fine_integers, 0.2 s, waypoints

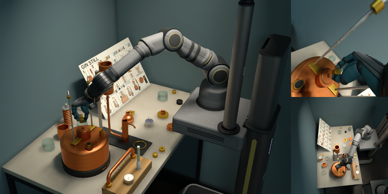R 478 407 964, 0 0 -100, 100 6 0, 15, tips 12 23 104, 18 51 105, 3 50 105. Base. Camera -330 1393 1841, 39 -75 -53, -89 -46 0
47788,40726,96412,21493,22885,-15,1495,1222,2313,10423,1754,5144,10486,295,4990,10470,0,0,0

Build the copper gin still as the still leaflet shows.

47820,40743,95090,21479,22899,28,28,1222,3013,10223,1754,4744,10386,358,4701,10372,104,12,6
